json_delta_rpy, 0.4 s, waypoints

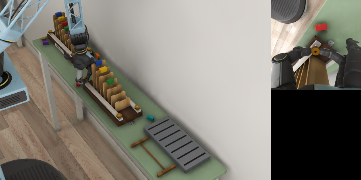R 522 65 60, 5 -6 -100, 78 63 0, 22, tips 0 -25 157, 30 100 175, 0 20 159, -30 105 172. Base. Camera -60 -1420 1284, 40 66 -63, 86 -51 0

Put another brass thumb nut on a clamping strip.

{"arm": {"position": {"x": 0.4, "y": 0.5, "z": -11.8}, "grip": 0.04, "thumb": {"thumb_x": 0.0, "thumb_y": 4.7, "thumb_z": -1.9}, "index": {"index_x": 0.0, "index_y": -0.3, "index_z": 0.2}, "middle": {"middle_x": 0.0, "middle_y": -7.9, "middle_z": -3.5}, "ring": {"ring_x": 0.0, "ring_y": 3.2, "ring_z": -2.2}}}
